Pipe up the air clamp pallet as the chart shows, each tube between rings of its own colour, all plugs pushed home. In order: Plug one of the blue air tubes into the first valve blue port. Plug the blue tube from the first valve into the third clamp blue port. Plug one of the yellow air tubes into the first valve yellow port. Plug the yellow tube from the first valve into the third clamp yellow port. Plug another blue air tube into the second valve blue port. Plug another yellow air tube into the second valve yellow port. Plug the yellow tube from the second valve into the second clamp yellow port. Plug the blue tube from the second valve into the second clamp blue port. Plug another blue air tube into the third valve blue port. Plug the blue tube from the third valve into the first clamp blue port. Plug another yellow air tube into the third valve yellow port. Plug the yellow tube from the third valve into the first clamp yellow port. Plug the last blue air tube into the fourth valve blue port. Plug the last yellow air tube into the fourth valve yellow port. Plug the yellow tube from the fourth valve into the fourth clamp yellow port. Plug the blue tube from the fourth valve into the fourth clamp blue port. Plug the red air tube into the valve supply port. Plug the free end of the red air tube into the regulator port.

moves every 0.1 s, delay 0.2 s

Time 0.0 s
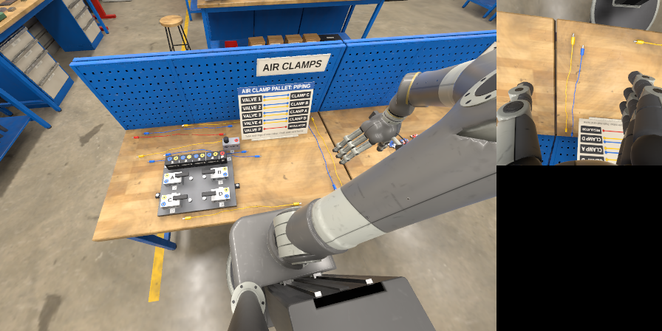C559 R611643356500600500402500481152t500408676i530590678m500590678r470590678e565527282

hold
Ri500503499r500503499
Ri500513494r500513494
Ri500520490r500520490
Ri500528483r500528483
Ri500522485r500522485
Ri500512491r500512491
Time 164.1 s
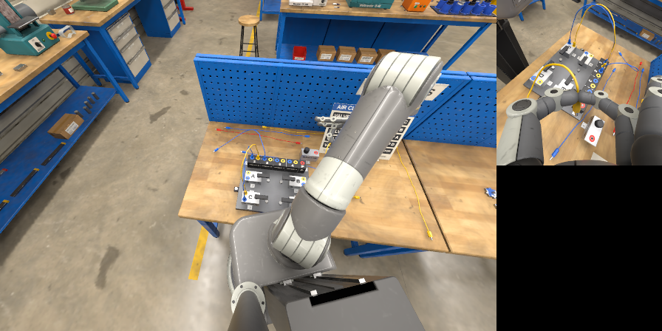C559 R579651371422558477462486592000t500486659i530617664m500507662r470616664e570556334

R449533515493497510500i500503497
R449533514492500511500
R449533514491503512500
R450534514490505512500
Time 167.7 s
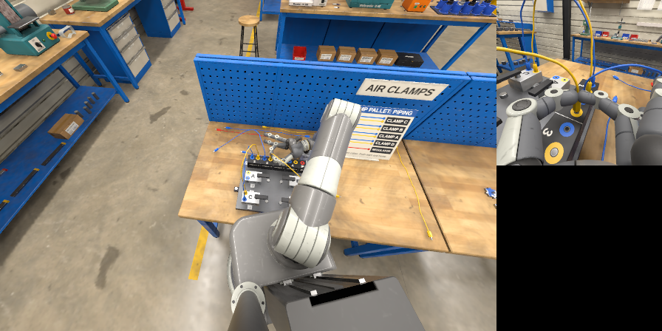C559 R527693385404513475474496596000t500486659i530620661m500506662r470617663e570600358

R500504501503500495500t500506496m500491494r500503498
R500505501503500495500m500490493
R501505501503500496500t500507496i500498502m500489493r500502498
R501505501503501496500i500497502m500488493
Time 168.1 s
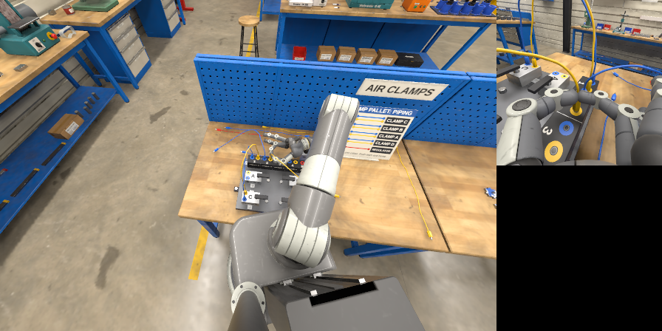C559 R527693386405520475473493596000t500486659i530618662m500506662r470619662e566595359

R502506501503501495500i500497503m500488492r500498501
R502506500503500495500t500508496i500497502m500487492r500496503
R501507501503500496500t500508495m500486491r500495504
R501507501503500496500t500509495i500500499
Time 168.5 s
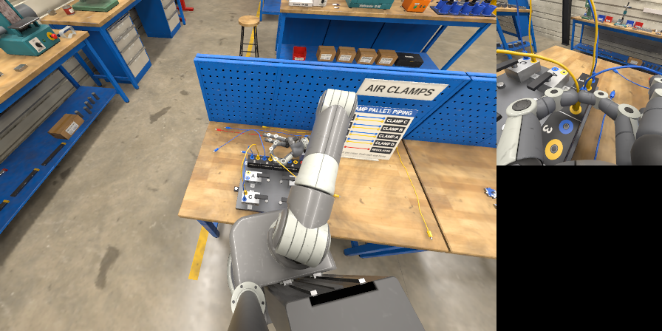C559 R527693386407527477473490596000t500487658i530616665m500506661r470618663e563591359

R501508501503500495500i500499500m500485490r500497502
R501509501503500496500t500510495i500499501m500484490
R502509501t500510494i500498502m500483489r500498501
R502512501
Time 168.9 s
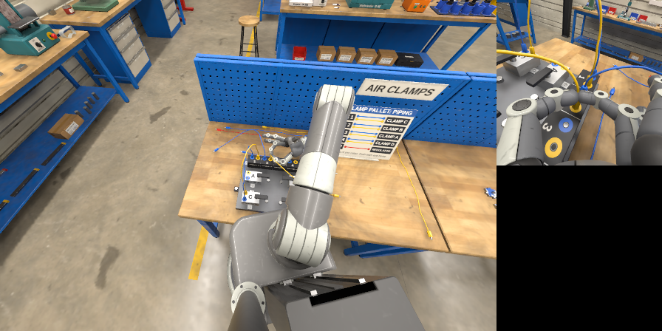C559 R527694385408533478472487595000t500487658i530614665m500506661r470613666e559587359

R502512502500501499500t500510493i500498501m500482488r500499501
Rt500511494i500498501m500481488r500499501
R503512502t500511493m500481487r500498501
Ri500499501m500480487
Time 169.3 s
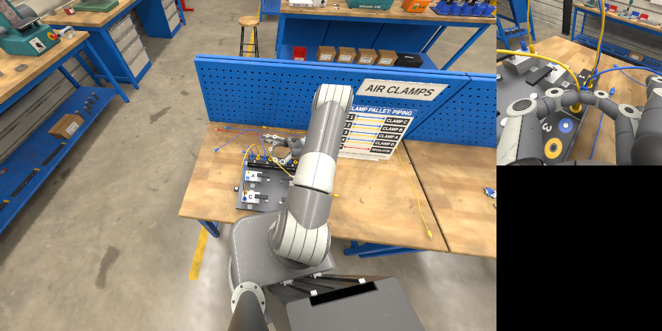C559 R527695386409534478472486595000t500487658i530611667m500507661r470612667e559587360

Rt500512493i500499501m500479486
Ri500498501r500499501
Rt500513492i500498501m500478485
Rr500498501
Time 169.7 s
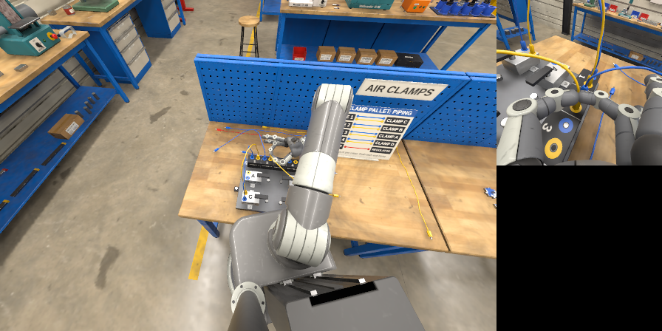C559 R527695386409534478472486595000t500488658i530610668m500506661r470610668e559587360

Ri500499501m500477484r500498501
Rt500514491m500476483
Ri500498501r500499501
R503512503t500515491m500475482
Ri500498501r500498501
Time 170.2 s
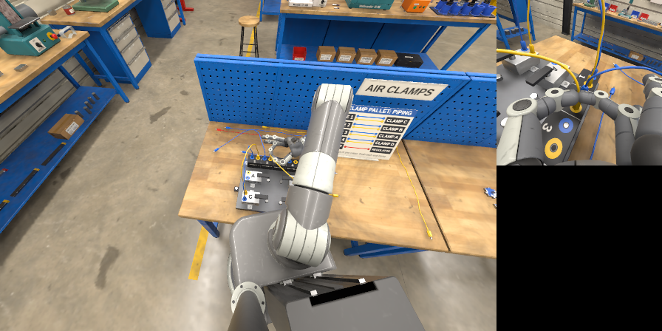C559 R527695386409534478472486595000t500488658i530608669m500506661r470608669e559587360

Rt500515490m500474481
Rt500516490i500499501r500498501
Ri500499501m500473480
Rt500517489i500498501m500472479r500499501
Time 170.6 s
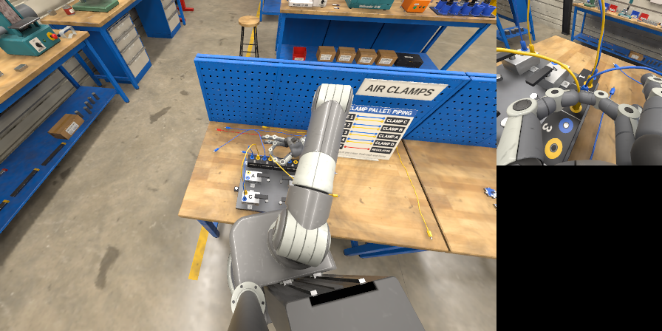C559 R527695386409534478472486595000t500488658i530606670m500506661r470606670e559587360

Rr500499501
Rt500517488i500498501m500471478r500498501
Rt500518488m500470477
Ri500499501r500498501
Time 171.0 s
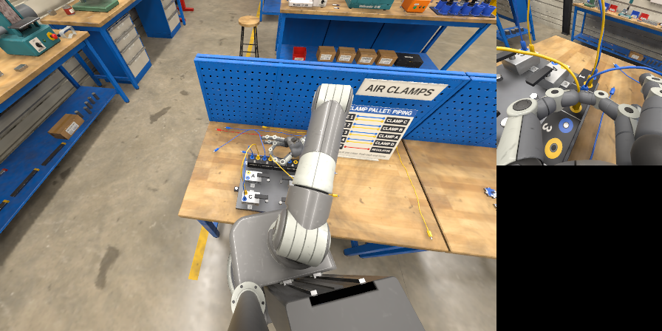C559 R527695386409534478472486595000t500488658i530604672m500506661r470603672e559587360

Ri500499501m500469476
Rt500519487i500498501m500469475r500499501
Rm500468475r500499501
Rm500468474
R503508503t500513491i500505497m500477482r500504498
R503504503t500499498i500515491m500497494r500514491
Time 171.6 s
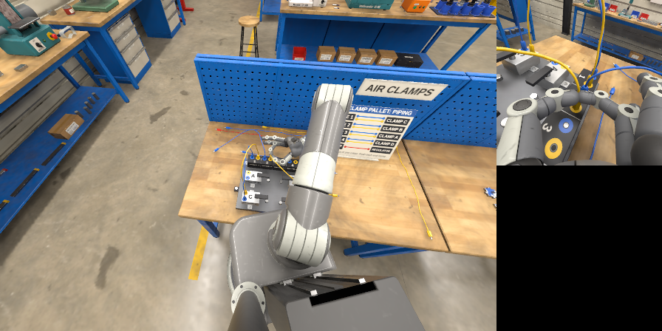C559 R527695386409534478472486595000t500488658i530602673m500506661r470602673e559587360

R502501502t500488500i500519487m500514499r500520486
R502499502500500500500t500486500i500516489m500518499r500518486
Rt500486501i500510491m500519501
R501499500t500493501m500509501
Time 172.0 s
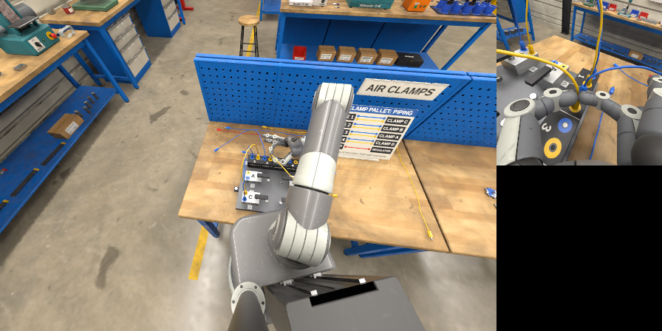C559 R527694385409535479473487595012t500480657i530619662m500516659r470620661e559586358

R506498502t500498500m500502500
R514498506i500502499m500499500
R524498514501500499500
R532497521502501498500
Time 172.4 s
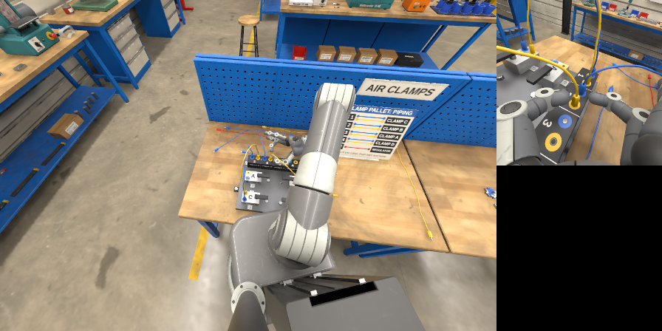C559 R530693387409535478473487595028t500474657i530625656m500524660r470625657e561587358

R541493522508502493500
R549489518514504487500
R552486510519507482500
R551486503521508479500
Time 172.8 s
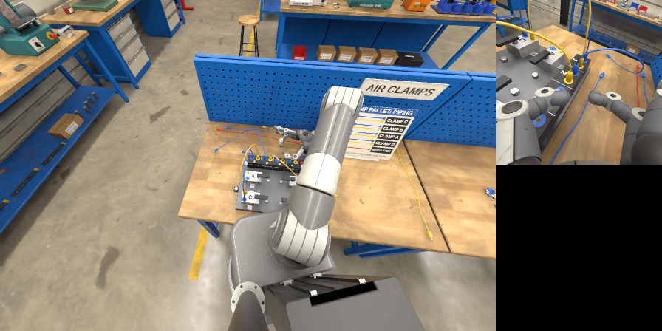C559 R548691395412546486474479594027t500474658i530625657m500524660r470625656e565585355

R551487496521508478500
R551489491520509478500
R551492484518511477500
R552495478516512476500
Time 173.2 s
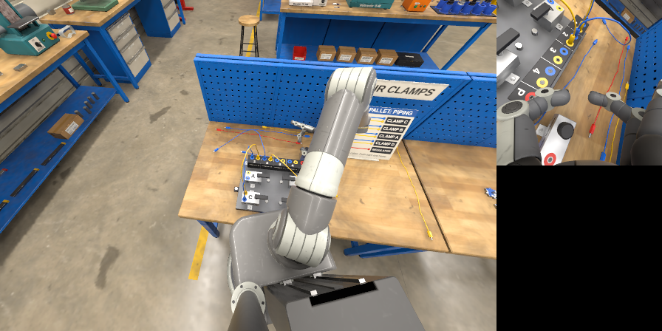C559 R571685396431571516476457587027t500474658i530625657m500524660r470625656e560566348

R549500472513514476500
R547505468510516476500
R542511462505517477500
R536517457500519478500
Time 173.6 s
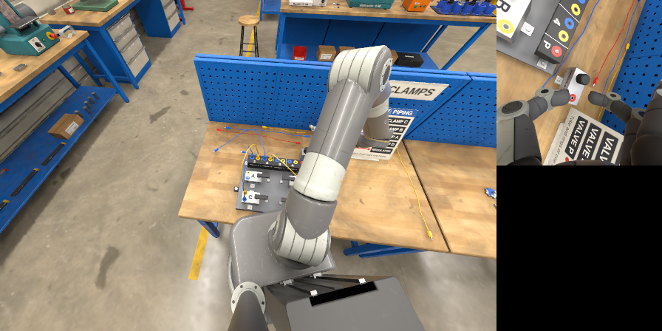C559 R595685385466583543476448582027t500474658i530625657m500524660r470625656e555553340

R528523453494520481500
R521527451489519486500e482506512
R514530450484518491500
R508530451480516497500
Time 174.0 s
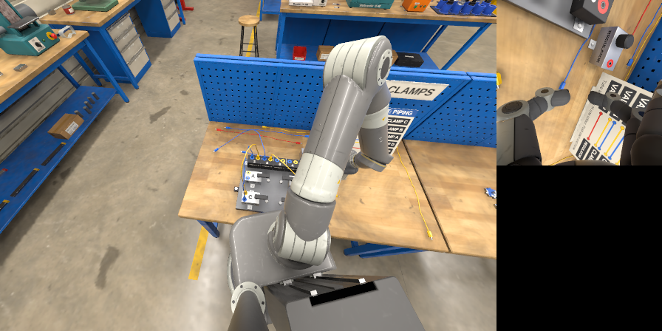C559 R609694365502591542488459590027t500474658i530625657m500524660r470625656e549552341

R503528456480512502500
R499525463482508505500e497524520
R497519473486506506500
R497512483490503505500
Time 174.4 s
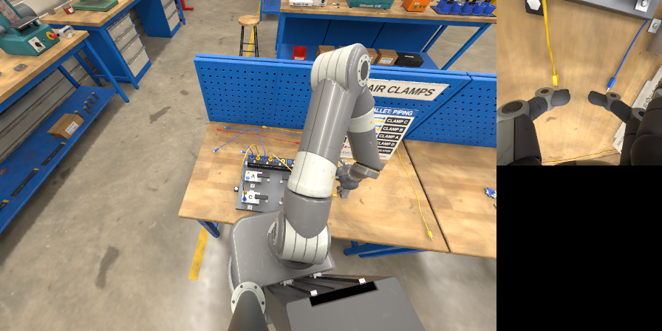C559 R611706344507599515505485599027t500474658i530625657m500524660r470625656e547560348

R498507490494501503500
hold
hold
R499500501
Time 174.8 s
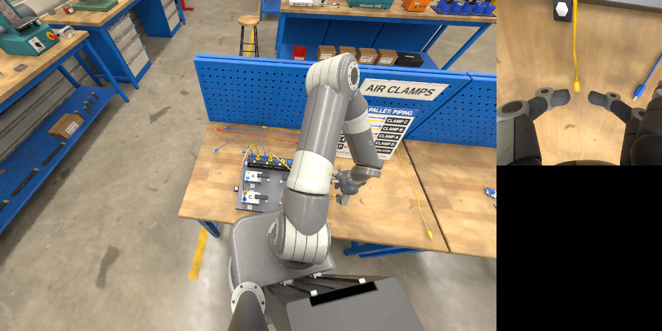C559 R611710339503600505509495599027t500474658i530625657m500524660r470625656e547565351

hold
hold
R497506500500499502500
R494512500501497505500
R492516500501497506500
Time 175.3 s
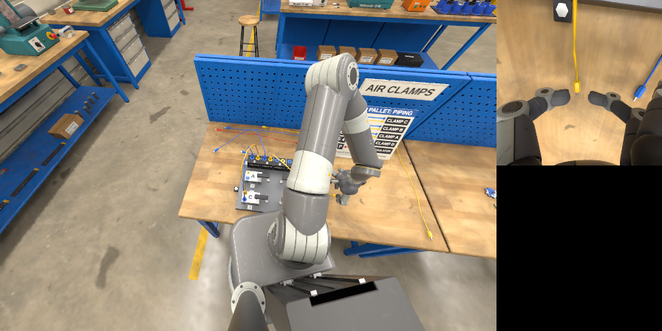C559 R610710339502600505509495600027t500474658i530625657m500524660r470625656e548566351

R491518500500497505500
R494516500500498503500
R498511500
R500505499
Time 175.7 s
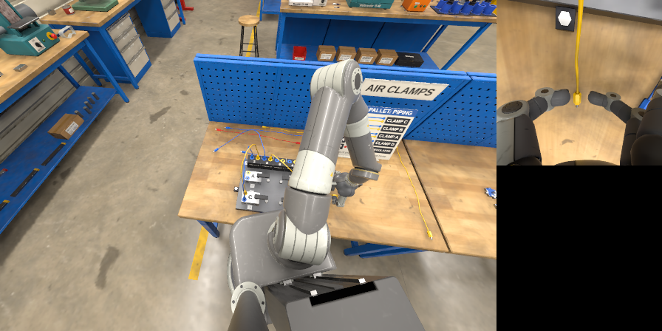C559 R607717339494600505504495600027t500474658i530625657m500524660r470625656e553571353

hold
hold
Rt500504500m500496500
Rt500505500
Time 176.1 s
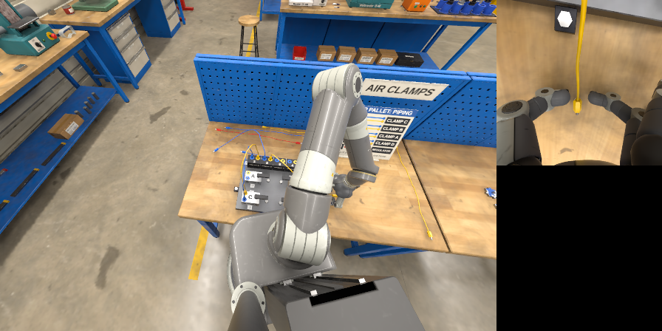C559 R607719339494600505504495600027t500474658i530625657m500524660r470625656e554571353

Rm500496500
Rt500503500m500496500
Rt500503500m500496500
Rt500503500m500496500
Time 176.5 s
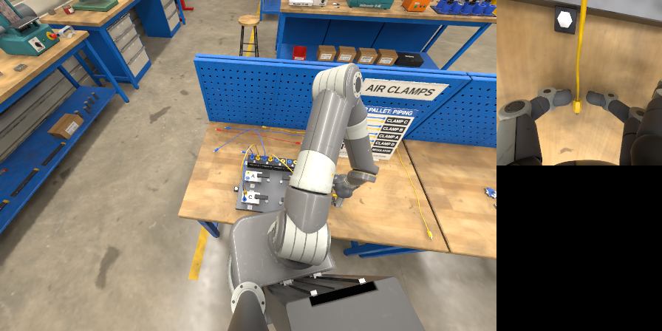C559 R607719339494600505504495600019t500478658i530625657m500520660r470625656e554571353

Rt500503500m500496500
Rt500504500m500496500
Rt500504500m500496500
Rt500504500m500496501
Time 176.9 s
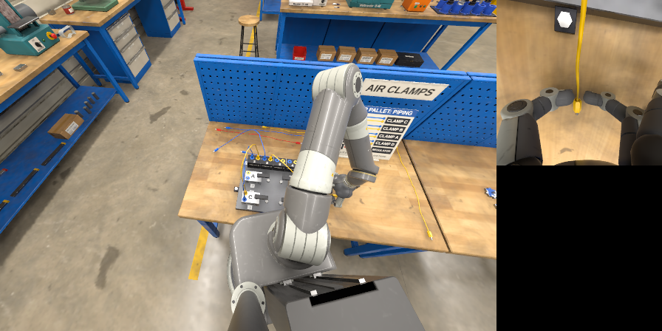C559 R607719339494600505504495600011t500481658i530625657m500515660r470625656e554571353

Rt500504500m500496501
Rt500504500m500495500
Rt500504500m500494500
Rt500505499m500494499
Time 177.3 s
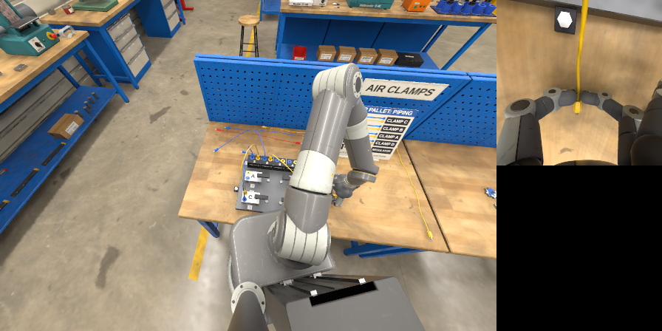C559 R607719339494600505504495600002t500485658i530625657m500511661r470625656e554571353

Rt500505499m500494499
Rt500505497i500499501m500491495r500499501
Rt500515490i500496503m500476483r500494505
Rt500523482i500493506m500465469r500493506
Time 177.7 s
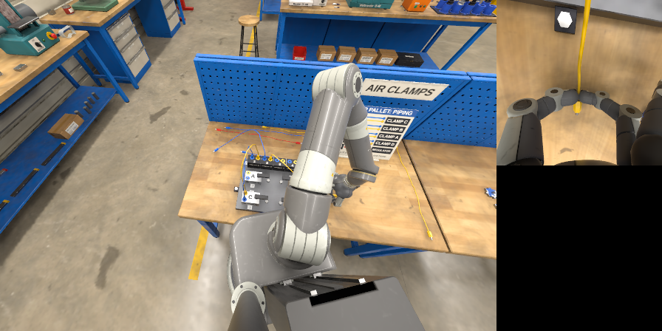C559 R607719339494600505504495600000t500487659i530625657m500508662r470625656e554571353

Rt500525481i500492506m500464467r500492506
R500501500t500521485i500492506m500468473r500492506
Rt500518488i500492506m500472478r500492506
Rt500515490i500492505m500476483r500492505
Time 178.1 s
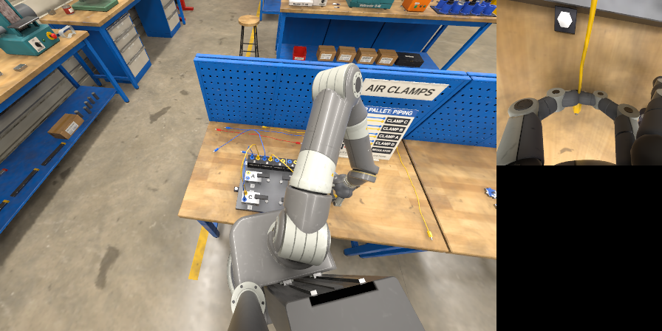C559 R607719339494600505504495600000t500490657i530617663m500505659r470617663e554572353

Rt500512493i500492505m500480487r500492505
Rt500511493i500492505m500481488r500492505
Ri500492505r500492505
Ri500492505r500492505
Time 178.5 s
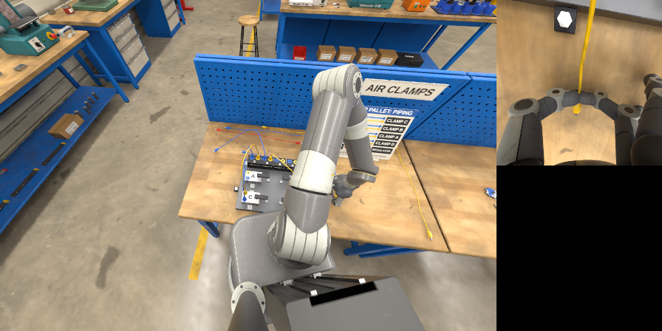C559 R607720339494600505504495600000t500489658i530608669m500506660r470608669e554572353

Ri500492504r500491504
Ri500495502r500492504
R500500500
R500495500t500514491i500497501m500477484
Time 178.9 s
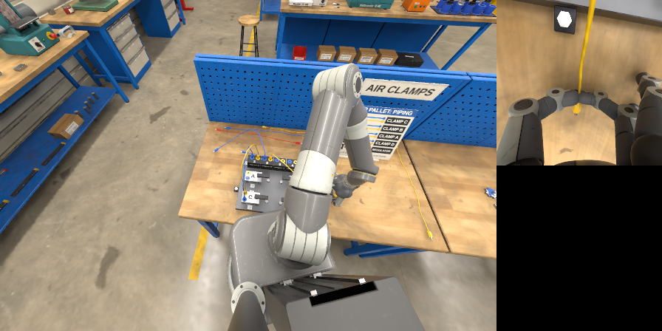C559 R607719339494600506504495600000t500489658i530598675m500506660r470600674e554571353

R499488500t500517489i500498501m500474481
R499480499i500497501r500497501
R500476499t500513491i500496502m500479485r500496502
R500478500t500511493i500498501m500481488r500497501
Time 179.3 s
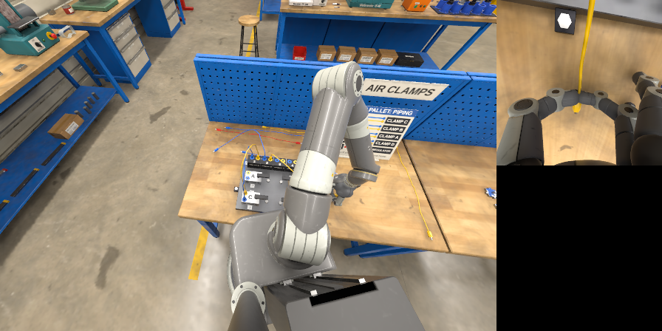C559 R606716339494600506504495600000t500489658i530595676m500506660r470595676e552567351

R500484500r500499500
R500492500i500501499m500481487
Rr500502499
Ri500502499
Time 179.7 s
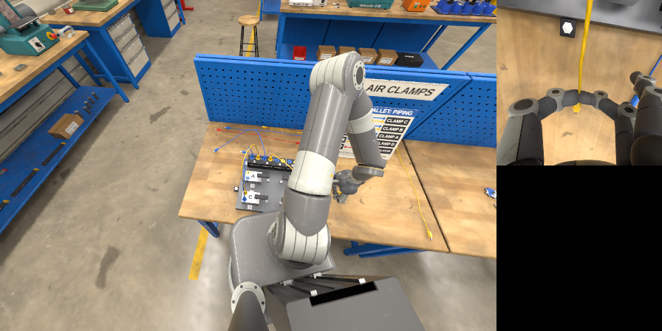C559 R606707339494600506504495600000t500489658i530592677m500506660r470592677e549562349

hold
R499500500500500501500
R497498503501501503500r500501500
R494496506503502506500
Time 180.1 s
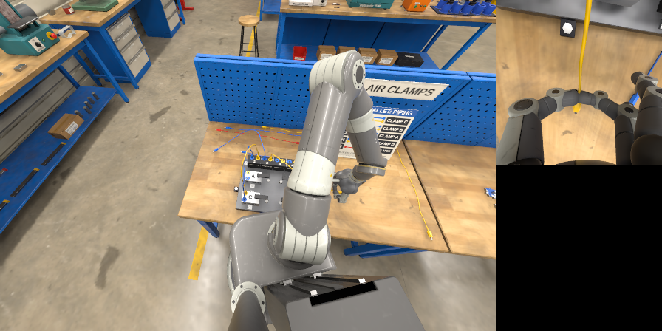C559 R606707339494600505504495600000t500489658i530594676m500506660r470593676e549562349

R488492509505503511500
R483489512507505516500
R478486516508507521500t500513492m500479486
R475484518509508525500t500515490m500475482
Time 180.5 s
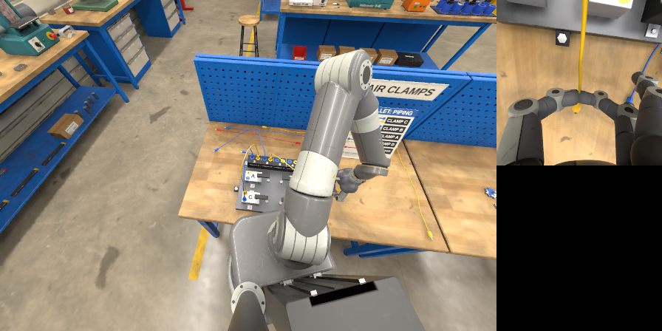C559 R602705342482598511509490599000t500489658i530595676m500506660r470595676e555560345

R474482518510509526500t500518488m500472479
R473481517510510527500t500520486m500469475
R472482515510510527500t500522483m500466471
R472484513509510527500t500524481m500464467
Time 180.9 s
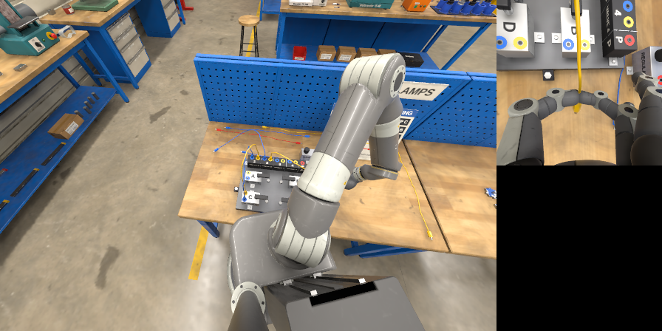C559 R590697350451583527526484595000t500489658i530595676m500506660r470595676e570559338

R472488511509511527500
R472491509509511526500m500464468
R475496507508509523500
R480500505506508519500
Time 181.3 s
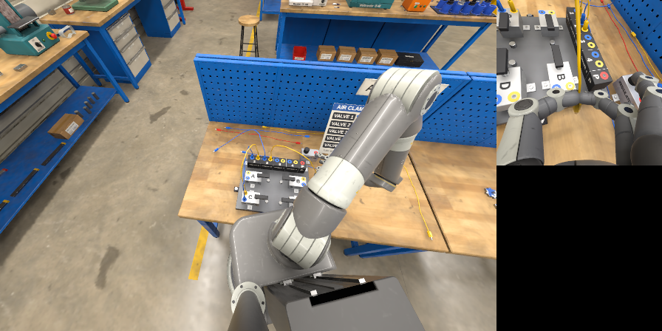C559 R577690356430555545546487588000t500490657i530595676m500506659r470595676e586564330

R485502503505506514500
R490502502503504510500
R495501501502502505500t500521484i500498501m500467472r500498501
Rt500518487i500492503m500471477r500493503
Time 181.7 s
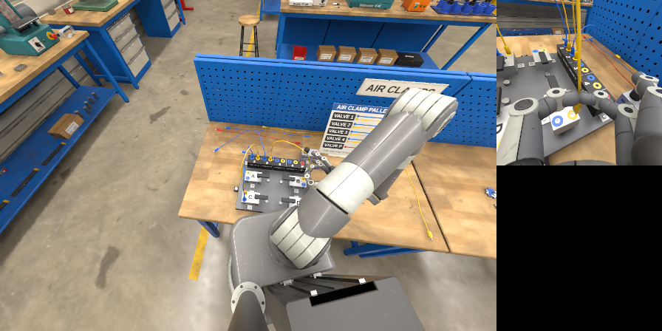C559 R569690358424532556557493582000t500490657i530595676m500506660r470595676e596573327

Rt500515490i500491503m500475482r500492503
Rt500512492i500494502m500479486r500495502
Rt500512493i500501500m500481488r500500499
R500501499i500505499r500504498
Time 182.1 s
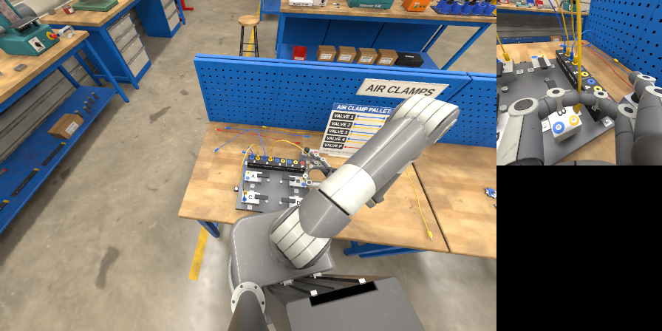C559 R568690359424529558559494581000t500489658i530587679m500506660r470588679e597574327

R502505498499500501500i500506498m500481487r500505498
R503507496498500501500r500505498
R503508496i500503499
R503508498499500500500
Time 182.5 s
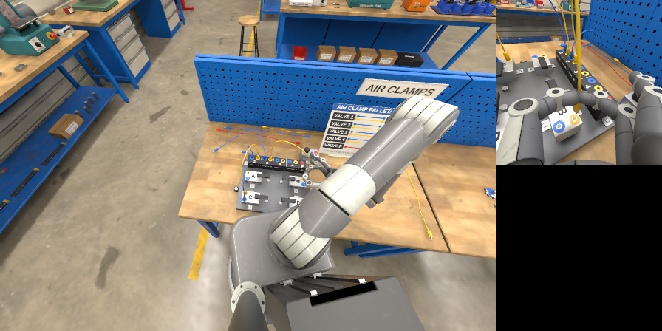C559 R569691358423529557559495581000t500489658i530592678m500506660r470591677e598576327

R500507500
R498506502r500501500e499506505
R497505502e499506505
R498505501e500505503
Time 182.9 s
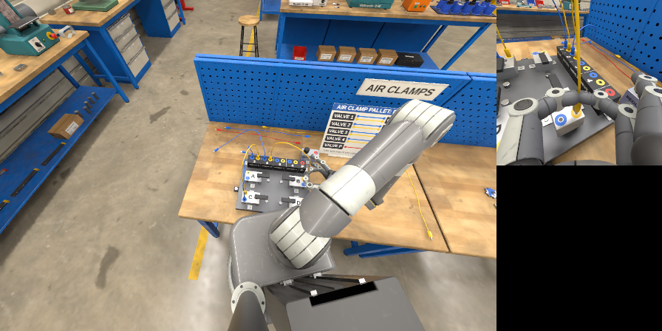C559 R569694357423529557559496581000t500489658i530594677m500506660r470594676e598579328

R499505501e501505502
R500505500t500513492i500500499m500479486e501505502
R500505500t500516489m500475482
R501505501t500518487m500472478
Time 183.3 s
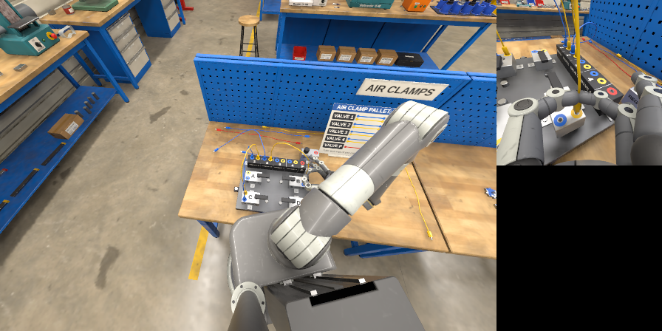C559 R568696358423529557558496581000t500489658i530594677m500506660r470595676e599581329

R501503501t500520485m500469474
Rt500522483m500466471
Rt500524482m500464468
hold
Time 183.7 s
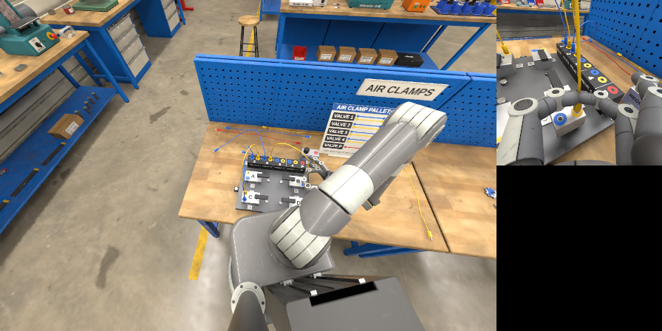C559 R569697358423530557558496581000t500489657i530594676m500506660r470595676e599581329

Rt500524482
R500504500501500498500
R500505500501500496500
R501505501501501495500
